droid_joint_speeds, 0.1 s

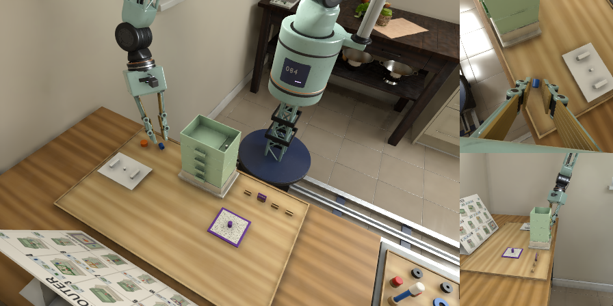R joints 32 56 103 51 31 -136, 761 -302 61, 22 34 -91, 84 -55 0, 27. Torso joints 259. Base. Camera 1316 220 784, -63 -26 -73, -47 88 9

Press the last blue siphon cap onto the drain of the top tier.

[0.00, 0.01, -0.01, -0.01, 0.00, 0.01, 0.85, 0.000, 0.000, 0.000, 0.00]
